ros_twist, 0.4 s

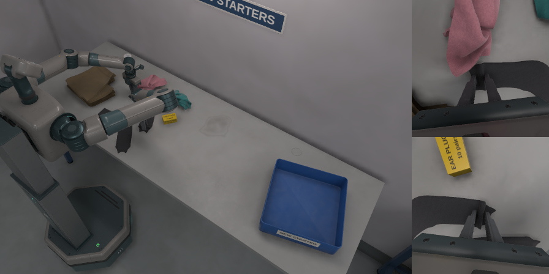R 537 -135 14, 0 0 -100, -87 -49 0, 26. L 704 108 15, 0 0 -100, -10 -99 -1, 25. Base. Camera -326 -1199 1565, 51 36 -78, 59 -81 2

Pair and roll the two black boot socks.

right_twist: {linear: {x: 0.011, y: 0.007, z: 0.000}, angular: {x: 0.00, y: 0.00, z: 0.00}}
right_gripper: {position: 0.013}
left_twist: {linear: {x: -0.002, y: -0.014, z: 0.000}, angular: {x: 0.01, y: 0.00, z: 0.00}}
left_gripper: {position: 0.013}
cmd_vel: {linear: {x: 0.000, y: 0.000}, angular: {z: 0.000}}
